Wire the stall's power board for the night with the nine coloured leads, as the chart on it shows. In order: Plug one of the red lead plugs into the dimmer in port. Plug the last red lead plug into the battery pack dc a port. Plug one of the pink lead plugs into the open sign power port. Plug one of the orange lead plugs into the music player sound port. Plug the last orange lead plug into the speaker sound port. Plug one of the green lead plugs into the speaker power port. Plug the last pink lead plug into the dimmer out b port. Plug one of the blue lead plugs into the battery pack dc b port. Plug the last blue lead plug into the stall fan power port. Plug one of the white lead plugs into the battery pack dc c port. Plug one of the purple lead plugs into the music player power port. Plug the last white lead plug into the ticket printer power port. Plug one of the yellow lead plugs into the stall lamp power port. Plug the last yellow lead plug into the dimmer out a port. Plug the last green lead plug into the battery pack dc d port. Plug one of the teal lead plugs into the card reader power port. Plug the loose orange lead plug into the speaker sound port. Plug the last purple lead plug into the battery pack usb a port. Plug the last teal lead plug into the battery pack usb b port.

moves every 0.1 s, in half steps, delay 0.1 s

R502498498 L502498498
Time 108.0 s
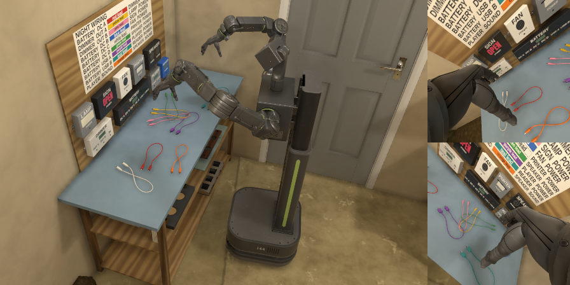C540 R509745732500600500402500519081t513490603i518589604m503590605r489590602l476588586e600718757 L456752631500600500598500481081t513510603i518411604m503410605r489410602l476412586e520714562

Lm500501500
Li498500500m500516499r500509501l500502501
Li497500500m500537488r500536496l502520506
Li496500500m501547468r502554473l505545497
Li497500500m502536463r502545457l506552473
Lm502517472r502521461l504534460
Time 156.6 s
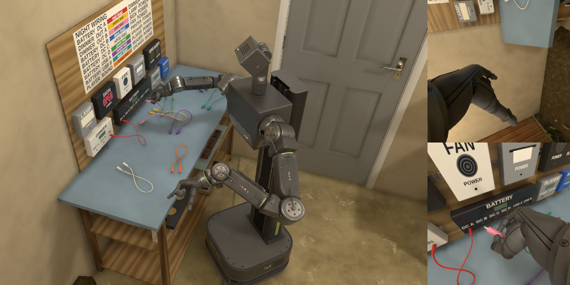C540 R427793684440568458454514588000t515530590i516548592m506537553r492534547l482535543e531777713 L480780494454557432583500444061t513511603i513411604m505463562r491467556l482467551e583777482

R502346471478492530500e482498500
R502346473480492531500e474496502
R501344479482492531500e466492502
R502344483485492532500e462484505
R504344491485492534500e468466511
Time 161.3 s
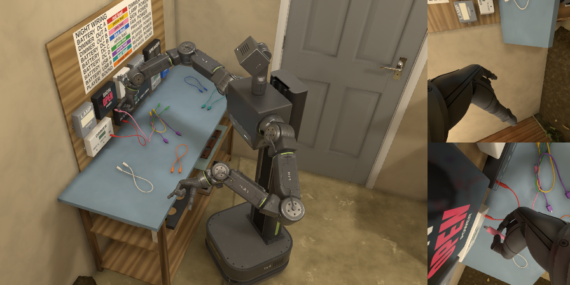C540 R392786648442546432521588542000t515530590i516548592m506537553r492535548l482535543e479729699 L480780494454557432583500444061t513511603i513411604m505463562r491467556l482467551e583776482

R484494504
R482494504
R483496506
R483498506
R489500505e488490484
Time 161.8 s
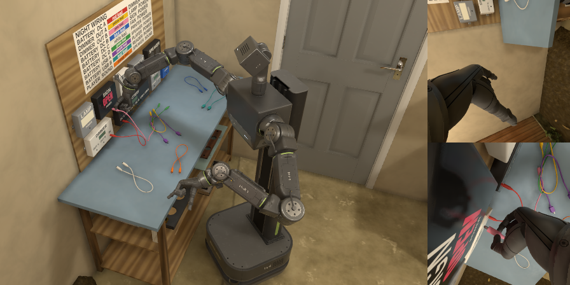C540 R388786649443546432521588542000t515530590i516548592m506537553r492535548l482535543e476726696 L480780494454557432583500444061t513511603i513411604m505463562r491467556l482467551e583776482

R492500502e490486484
hold
R500496502
R501494504
R499496506
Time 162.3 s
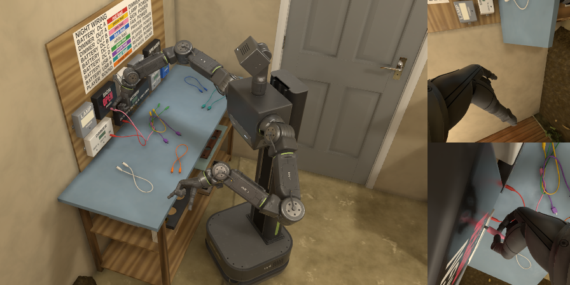C540 R386786650442546432521588542000t515530590i516548592m506537553r492535548l482535543e475724694 L480780494454557432583500444061t513511603i513411604m505463562r491467556l482467551e583777482

R497498507
R494500508
R490500509
R485498507
R483498508
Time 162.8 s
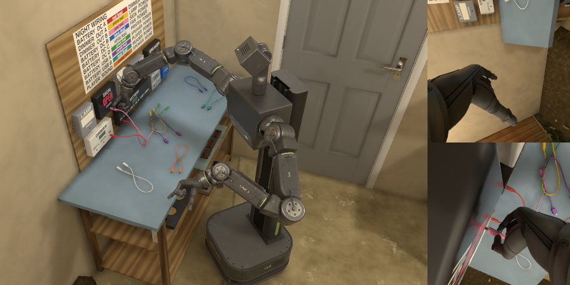C540 R386786651443546432521588542000t513530590i516548592m506537553r492535548l482535543e475725694 L480780494454557432583500444061t513511603i513411604m505463562r491467556l482467551e583777482

R483498508
R483498508
R485498507
R491498504
R497498503
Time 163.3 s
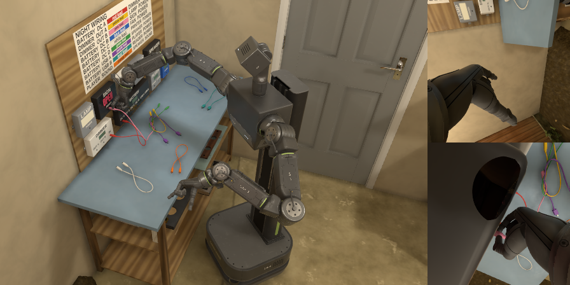C540 R384786652443546432521588542000t511531589i515548592m506537553r492535548l482535543e473725692 L480780494454557432583500444061t513511603i513411604m505463562r491467556l482467551e583777482

R500498502t508521485i506478481r500501499
R504500501
R508500498
hold
R506498501
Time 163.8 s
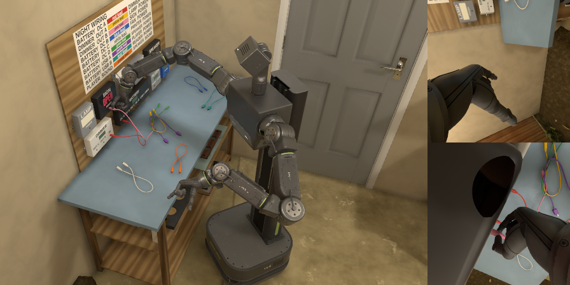C540 R384786651442546432521588542000t513530590i515548592m506537553r492536547l482535543e474725693 L480780494454558432583500444061t513511603i513411604m505463562r491467556l482467551e583777482

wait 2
R504498501
hold
Rt503512493i503488492
Rt499500500i500499500
Rt500499500i500501500
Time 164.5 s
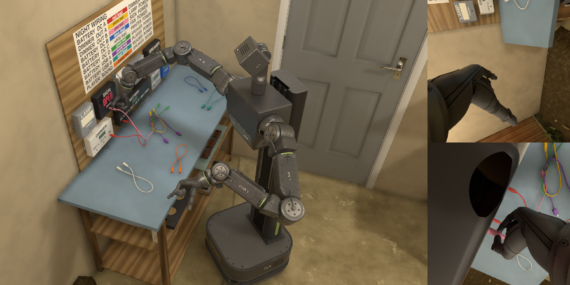C540 R384786651443546432521588542000t514529590i515547592m506537553r492536547l482535543e474725693 L480780494454557432583500444061t513511603i513411604m505463562r491467556l482467551e583777482

Rt500499500i500502500
Rt501499499i500502499
Rt500498500i499502500
Rt500492501i499509500m500499503r500499503l500500501
Rt500488500i499512500m500499506l500499505
Rt500492500m500499507r500498506
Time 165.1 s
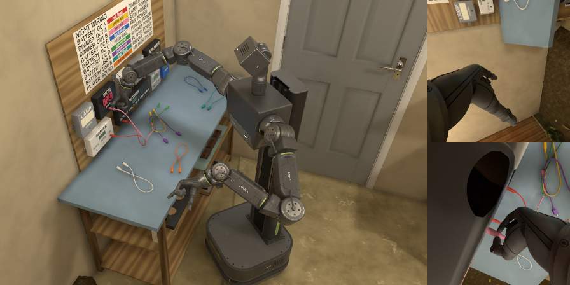C540 R385786651442546432521588542007t514525590i515552592m506537553r492536547l482535543e474725693 L480780494454557432583500444061t513511603i513411604m505463562r491467556l482467551e583777482

Ri499505500m500500505l500499502
Rm500500504r500500503l500500501
Rr500500502l500500501
hold
Rr500499502l501499502
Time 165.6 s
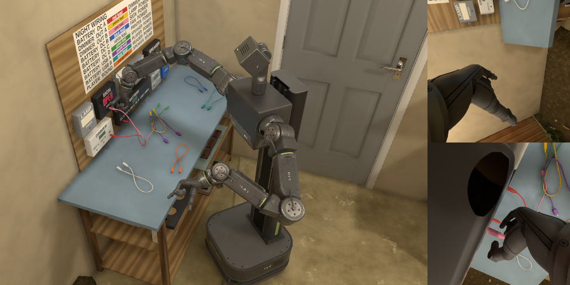C540 R385786651442546432521588542019t514517590i514562592m506536562r492534554l482534548e474725693 L480780494454557432583500444061t513511603i513411604m505463562r491467556l482467551e583777482

R506498499l501499502
R510496500
R516496500
R525494501
R536492506
R544490514
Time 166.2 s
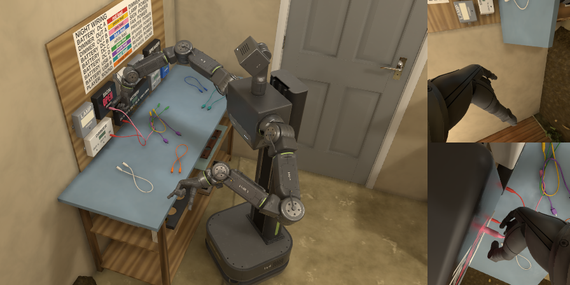C540 R387786651442546432521588542019t514517590i514562592m506536562r492533555l482533550e476725695 L480780494454557432583500444061t513511603i513411604m505463562r491467556l482467551e583777482

R556484522t500502500i500499499
R566480528502496500500t500507499i501493498m500500499r500501499l500500499
R573478516507488503500t500502500i500498500m500500501r500501500l500501500
R579480494512476508500t500502500i500497500m500501500
R577484468520460514500t502511497i502490496m500500499r500500499l500500499
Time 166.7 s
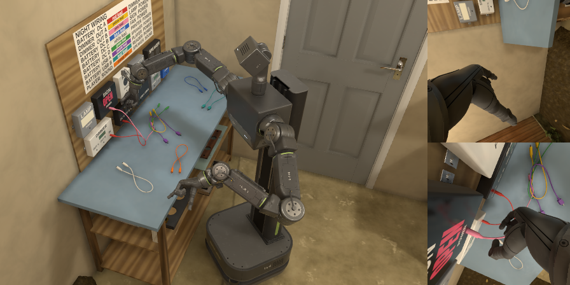C540 R398782656443546432520588544013t514521590i514558591m506536562r492534555l482533549e486731706 L480780494454557432583500444061t513511603i513411604m505463562r491467556l482467551e583777482

R569488443529446520500t501501500i500499500m499500500r499500500l500499500
R564490428536436525500t501506498i501492498m500500499r500500499l500500499
R562488422541434528500t500495502i499505503m500500501r500500501l500500501
R561482425544434529500
R560476429546434529500
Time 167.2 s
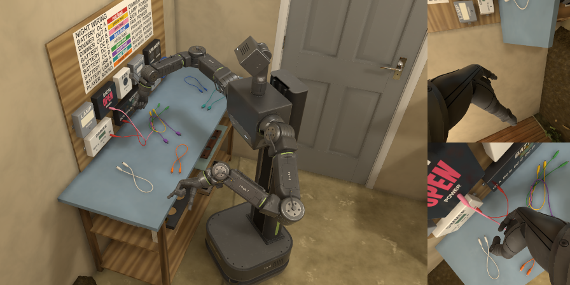C540 R413780644463556425488576563005t515526589i515552590m505536561r492534555l482533549e490738709 L480780494455557432583500444061t513511603i513411604m505463562r491467556l482467551e583777482

R557474436547434528500
R553472443549436528500
R548470448549436526500e481436471
R543470453550436523500e480436466
R537470455550434519500e481432461
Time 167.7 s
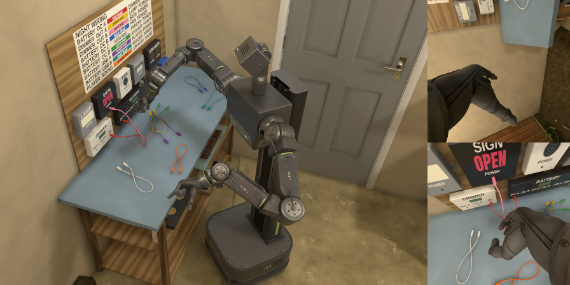C540 R424776631483576437442545569012t515522591i514557592m505536562r492534556l482533550e487725705 L480780494455557432583500444061t513511603i513411604m505463562r491467556l482467551e583777482

R531472458549434517500
R529474454546432514500
R526474453544430514500
R525476447542428513500
R526478443540428513500
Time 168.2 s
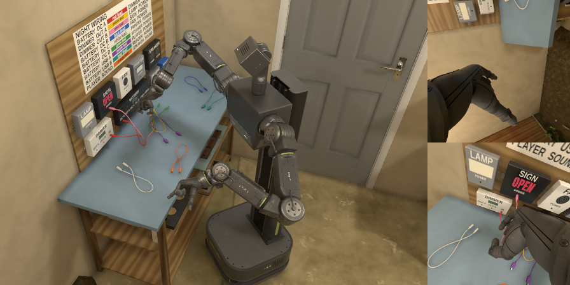C540 R431771622498593463410514542012t515522591i514557592m505536562r492534556l482533550e483711696 L480780494455557432583500444061t513511603i513411604m505463562r491467556l482467551e583777482

R527482440534430513500
R529486440525438511500
R527490449514450507500
R522494462503468505500
R515496476
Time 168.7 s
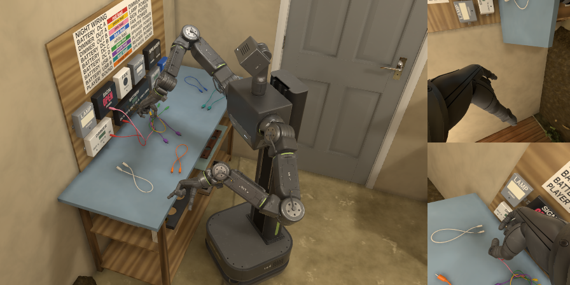C540 R437768610502599487400501497012t515522591i514557592m505536562r492534556l482533550e481701687 L480780494455557432583500444061t513511603i513411604m505463562r491467556l482467551e583777482

R508498490496494501500
hold
hold
hold
R502508498500492500500t500502499i500498499
